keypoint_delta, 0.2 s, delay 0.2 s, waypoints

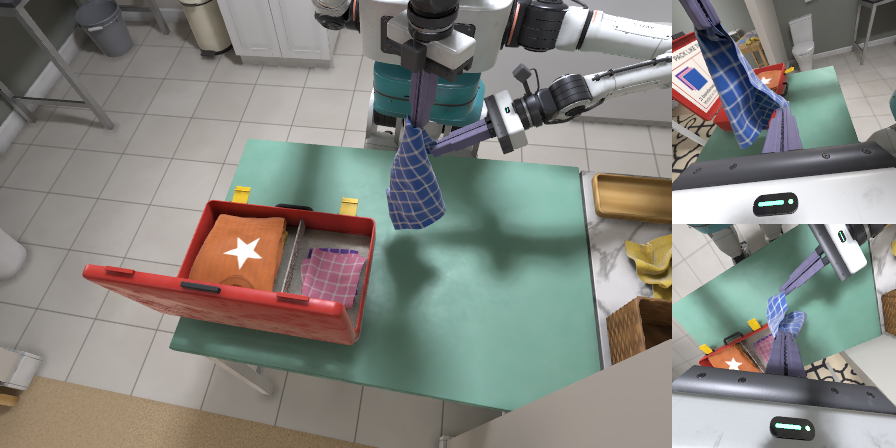R 96 558 535, -2 100 -7, 70 -4 -72, 2. L 149 710 590, -90 43 -7, 0 15 99, 2. Base. Camera 932, -8 86 50, 100 9 0

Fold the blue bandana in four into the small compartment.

R488515502508501502514499496 L522472508510517496511520505 B500500500
